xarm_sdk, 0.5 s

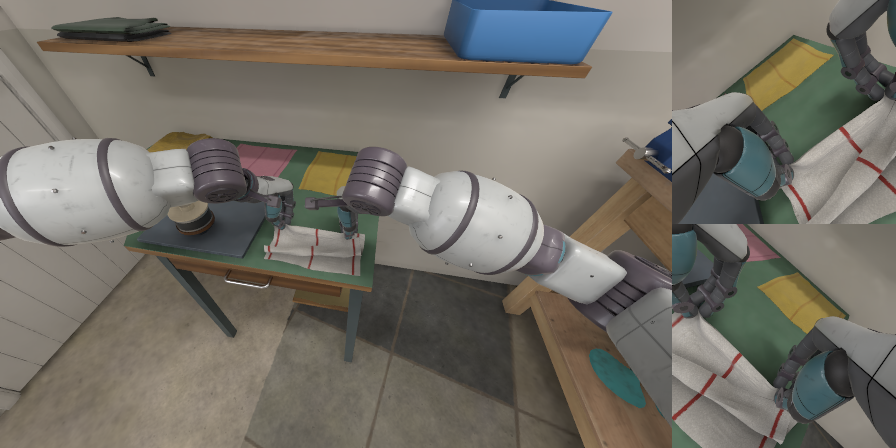R 665 -14 790, -4 0 -100, 100 9 -4, 0, tips 22 51 151, 30 69 154, 5 66 152. L 694 158 789, 0 0 -100, -96 29 0, 0, tips 22 -51 151, 29 -70 154, 6 -68 153. Base. Head 2 46. Camera 256 3 1239, 69 2 -72, 3 -100 0
right.set_servo_cartesian([665.0, -13.7, 790.4, -177.7, -0.1, 95.1])
right.set_gripper_position(0)
right.move_thumb(21.9, 51.4, 151.1)
right.move_index(30.2, 69.0, 153.6)
right.move_middle(5.4, 66.1, 152.3)
left.set_servo_cartesian([693.9, 158.0, 788.7, -180.0, 0.2, -106.7])
left.set_gripper_position(0)
left.move_thumb(22.0, -51.2, 150.9)
left.move_index(29.3, -70.3, 153.6)
left.move_middle(6.3, -68.0, 153.2)
base.move(0.0, 0.0, 0.0)
head.move(2.0, 46.0)

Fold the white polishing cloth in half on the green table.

right.set_servo_cartesian([663.3, -13.8, 820.8, -178.7, -0.1, 95.1])
right.move_thumb(24.0, 68.1, 144.3)
right.move_index(29.4, 56.4, 148.5)
right.move_middle(5.8, 62.5, 150.6)
left.set_servo_cartesian([692.3, 158.0, 818.6, -179.6, 0.3, -107.1])
left.move_thumb(24.1, -67.2, 144.7)
left.move_index(28.9, -57.3, 148.7)
left.move_middle(6.5, -63.9, 151.5)
base.move(0.0, -0.1, 0.0)
